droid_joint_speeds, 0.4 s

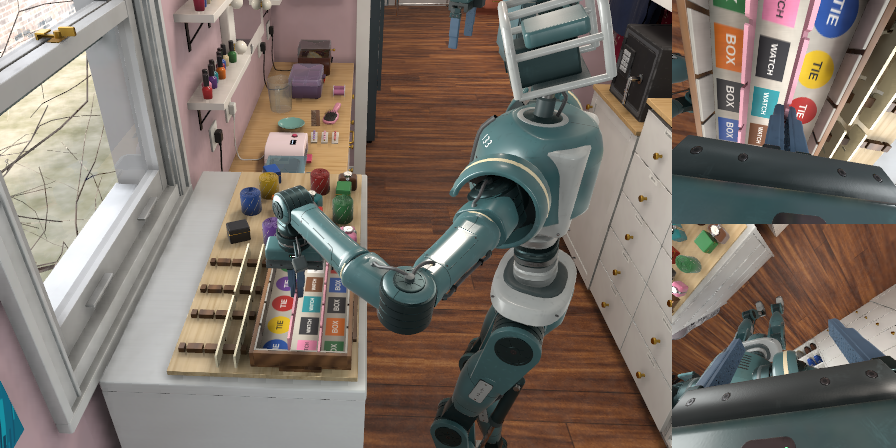R joints 169 45 -121 95 -35 116 -132, 290 -249 427, 1 0 -100, -1 -100 0, 110. L joints 64 82 -60 110 -92 96 -38, 384 416 67, 0 0 -100, 91 42 0, 3. Torso joints 490. Base. Camera -104 1172 843, 38 -73 -56, -89 -47 0

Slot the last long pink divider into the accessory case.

[0.00, 0.00, 0.00, 0.00, 0.00, 0.00, 0.00, 0.00, -0.03, 0.02, -0.02, 0.00, -0.01, -0.06, -0.01, 1.00, 0.000, 0.000, 0.000, 0.000]
